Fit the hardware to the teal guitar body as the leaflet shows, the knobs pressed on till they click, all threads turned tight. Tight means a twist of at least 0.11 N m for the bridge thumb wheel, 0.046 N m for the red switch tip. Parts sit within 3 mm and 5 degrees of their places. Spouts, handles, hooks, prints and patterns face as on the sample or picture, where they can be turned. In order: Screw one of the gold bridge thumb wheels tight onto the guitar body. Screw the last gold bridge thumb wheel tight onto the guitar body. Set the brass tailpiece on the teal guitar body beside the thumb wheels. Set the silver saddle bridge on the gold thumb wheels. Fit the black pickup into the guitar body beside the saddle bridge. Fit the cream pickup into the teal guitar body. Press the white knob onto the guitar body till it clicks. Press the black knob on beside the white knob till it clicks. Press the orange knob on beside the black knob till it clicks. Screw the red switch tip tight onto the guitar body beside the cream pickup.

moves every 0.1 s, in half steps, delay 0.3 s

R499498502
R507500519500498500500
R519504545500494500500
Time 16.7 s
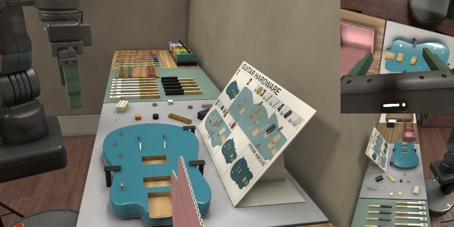C526 R457547366500600500455500589110e397467434

R530508572499496502500
R538510589501504502500
R540510598502510501500
R539510602500512500500
R534510604500512500500
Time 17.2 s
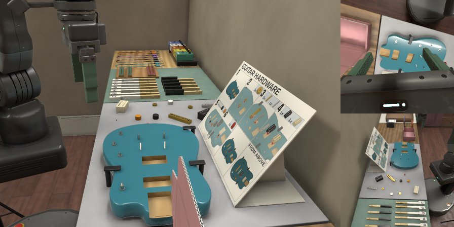C526 R462549377499600500453499588110e396466437

R532512604501512498500
R526512604501512498500
R521512607500512500500
R516510608500510500500
R513512607501510498500
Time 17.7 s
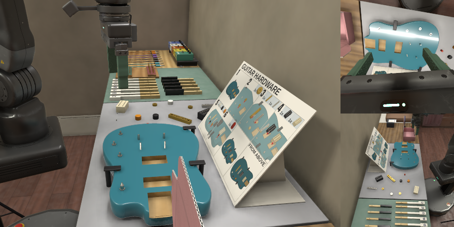C526 R472552405499600500463500593110e393466444

R508512608501510498500
R502512608502510501500
R497512609502510499500
R494512608501508498500
R487512608501508498500
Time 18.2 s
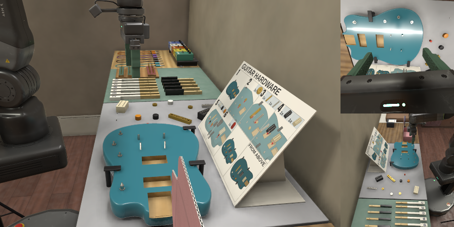C526 R475555434499600499473501596110e390465448

R481512607502510501500
R478512606502510501500
R474512605502508499500
R468512603502508499500
R462512602502508499500
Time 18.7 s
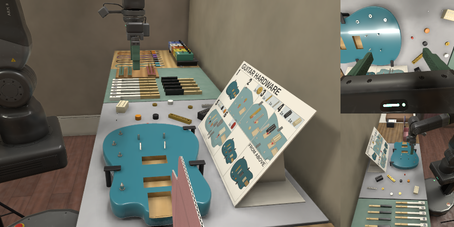C526 R472559463499600499481501598110e388465451

R462512595502506501500
R460510587502504501500
R466508572502500501500
R473506555502494501500
R482504535
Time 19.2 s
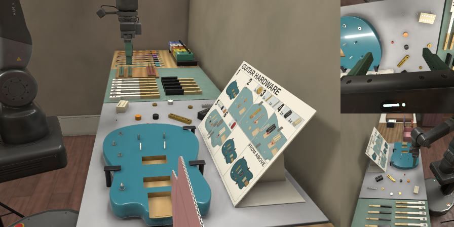C526 R463562490500600499488501599110e387465453

hold
hold
R501500498
hold
R503504505
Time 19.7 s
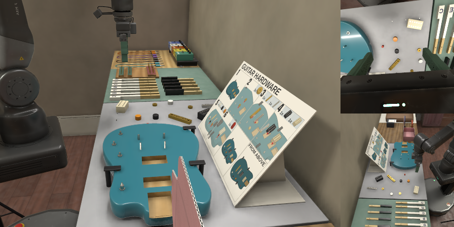C526 R458564501500600500486500599110e387465455

R517522523498498501500
R532542542497496503460
R546556560499498502460
R550564567502498499460
R550566569503498497500
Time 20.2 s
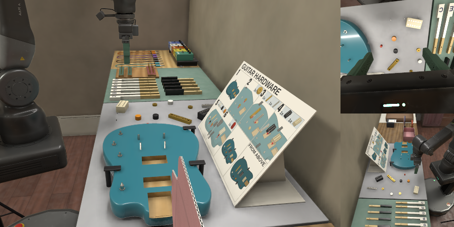C526 R460567504499600499485501599110e390466458

R550568567503498495500
R547572564505498495460
R544578560505500497470
R538586552503500497500
R530592541
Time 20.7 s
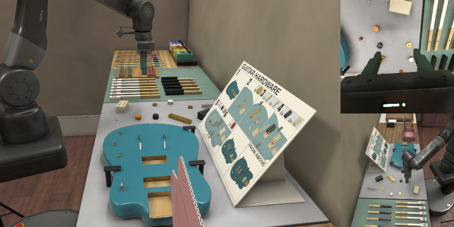C526 R474585522501600500483500599059e408473477

R521590529500500500500
R512580516
R506564508499500502500
R501546502498500501500
R501524498
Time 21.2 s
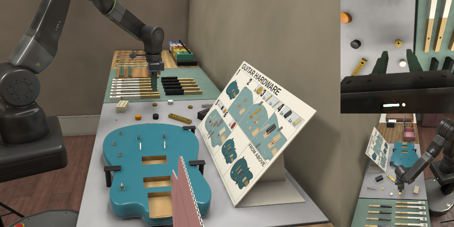C526 R482609534501600501483499599040e424486495

hold
hold
hold
R498498499
hold
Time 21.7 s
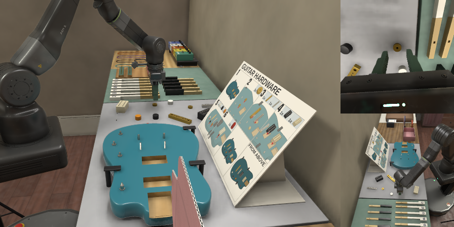C526 R483617534500600500483500599040e429492500

hold
R497496497
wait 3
R501520498
R501540498
R499542498
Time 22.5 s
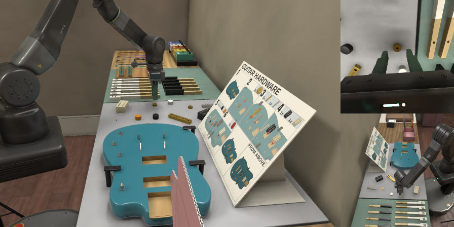C526 R483617534500600500483500599040e428491500

R499530498500500500460
R499516498
R500506500
hold
hold
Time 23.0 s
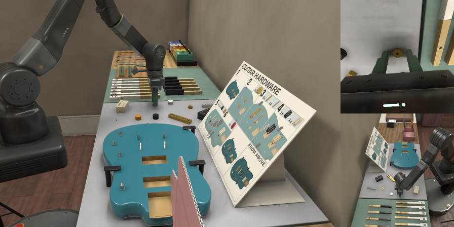C526 R483625534500600500483500599040e431496503

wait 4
R499500498
R499500496
hold
hold
hold
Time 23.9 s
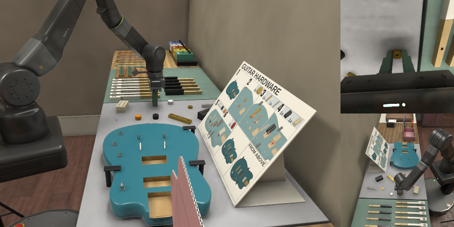C526 R483626534500600500483500599019e432496504

R501466498505498497500
R502432494508496494500
R503408482509492490500
R506406464509490490500
R510420441506490493500
R514442419501492496500
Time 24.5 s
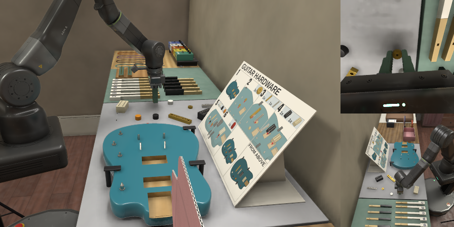C526 R483619534502600503481498598019e429491500

R514466402496496499500
R514482396496498501500
R513494392495500503500
R513498392495500503500
R512498393495500503500
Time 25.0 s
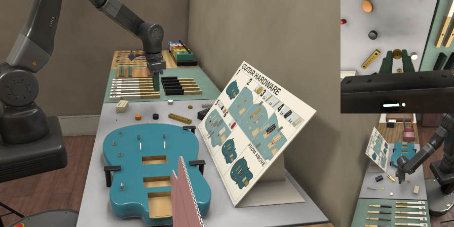C526 R486601516508599507474496596019e421479483

R512498393495502503500
R512498393495502503500
R512500393495504503500
R512500393
R512498393498504501500
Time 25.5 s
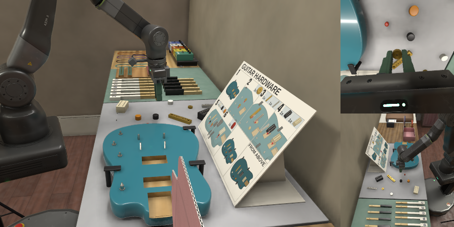C526 R490600487505600503474498597019e423476470

R514498394498504501500
R514500394498504501500
R514502394498504501500
R514504396498504499500
R512508404498504499500
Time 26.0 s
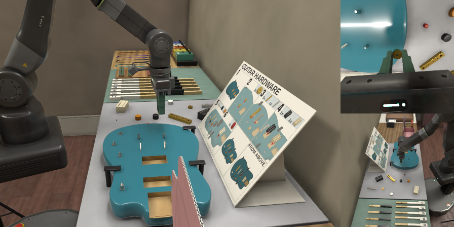C526 R494600458503600501477500597019e427476459

R510510416498506501500
R507516438499506504500
R503520459499504502500
R499514479499502502500
hold
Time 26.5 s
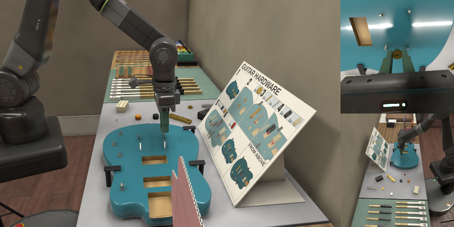C526 R498602431501600500481500598019e433479448

hold
hold
hold
hold
R497498503
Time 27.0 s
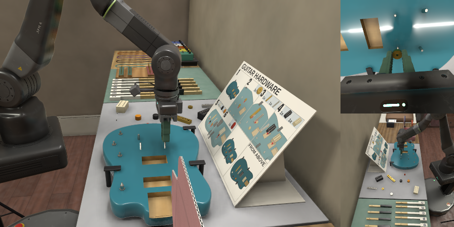C526 R498605426500600500483500599019e436481445

hold
R497500503
hold
R498498501
R498498501
R498504499
R498510499500494500500
R498508499500454500500
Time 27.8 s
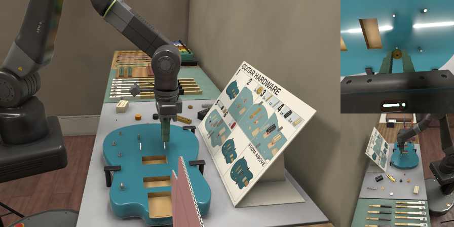C526 R498605426500600500483500599019e436481445

R498504501501412498500
R498500501501394498500
R496500501500390500500
R496500499498390499500
R498500499500390500500
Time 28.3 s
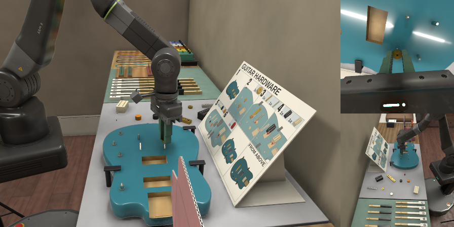C526 R498607426500600500443500582019e437481445

R498500499500390500500
R498502501500396500500
R498500501500434500500
hold
hold
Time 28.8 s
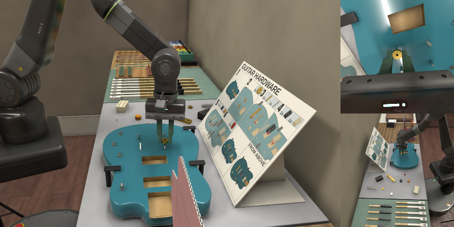C526 R498608426500600500400500493019e438482445

hold
R498512501
R498526501
R498524501
R498512499501506498500
R498502499501544498500
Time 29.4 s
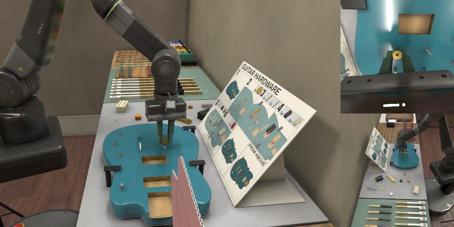C526 R498609426500600500403500475019e439482445

R498502499500584500500
R498502501498602499500
R498502501498608499500
R498502501500608500500
R498502501500608500500
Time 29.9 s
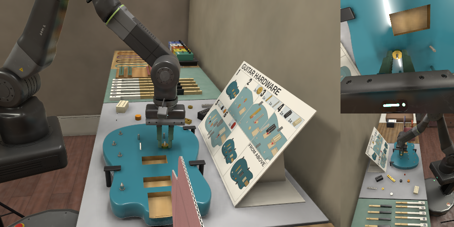C526 R498612426500600500400500506019e441484445

R498502501500608500500
R498502501500608500500
R498502501500608500500
R498502501500608500500
R498502501500608500500
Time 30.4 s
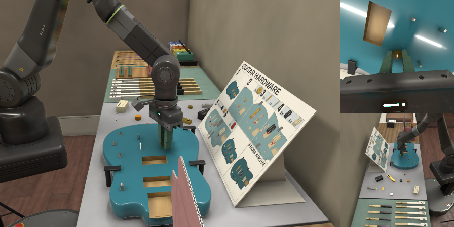C526 R498612426500600500451500587019e441484445

R498502501501608498500
R498502501501608498500
R498502501500608500500
R498502501500608500500
R498502501500606500500
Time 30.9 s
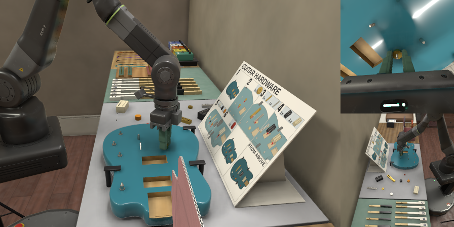C526 R498612426500600500547500588019e441484445

R498502501501606498500
R498502501501608498500
R498502501500608500500
R498500501500608500500
R498502501500608500500
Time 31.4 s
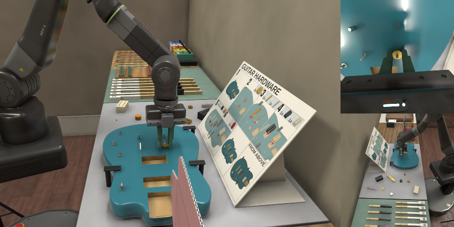C526 R498612426500600500600500509019e441484445

R498502501501608498500
R498502501501608498500
R498500501500600500500
R498500501500562500500
R498500501500524500500
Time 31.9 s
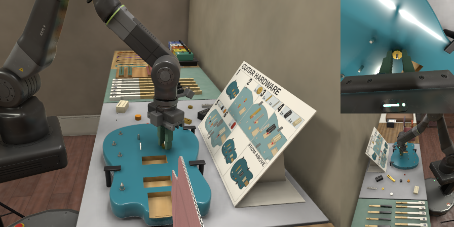C526 R498613426500600500561500421019e441484445

hold
hold
R498500501500498500510
R498500501500498500509
hold
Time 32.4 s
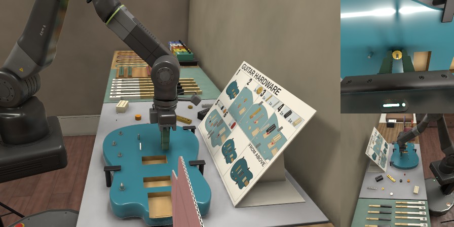C526 R498613426500600500517500401019e441484445

hold
R500500500500492500500
R500498500500454500500
R498498499500412500500
R498498501500392500500
R498498501500390500500
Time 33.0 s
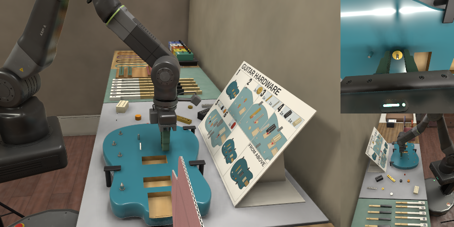C526 R498613426500600500520500402028e441484445

R498498501500390500500
R498498499500390500500
R498498499500388500500
R498498501500388500500
R498498501500390500500
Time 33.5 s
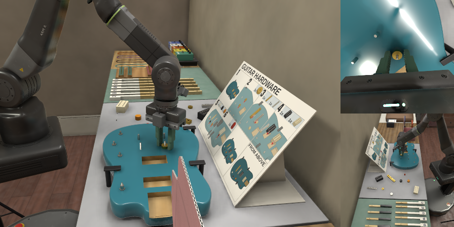C526 R498613426500600500591500458028e441484445

R498498501500390500500
R498498499500388500500
R498498499500388500500
R498498501500390500500
R498498501500390500500
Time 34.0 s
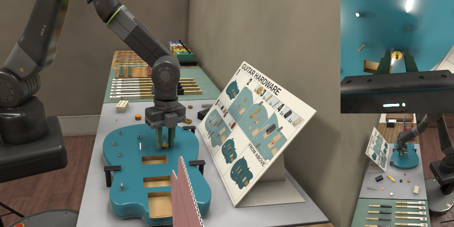C526 R498613426500600500582500557028e441484445

R498498501500388500500
R498498499500388500500
R498498499500390500500
R498498501500390500500
R498498501500388500500
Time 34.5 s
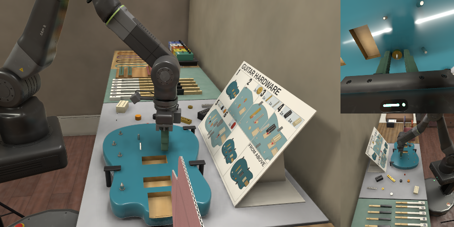C526 R498613426500600500492500600028e441484445

R498498501500388500500
R498498499500390500500
R498500499500390500500
R498500501500388500500
R498498501500388500500
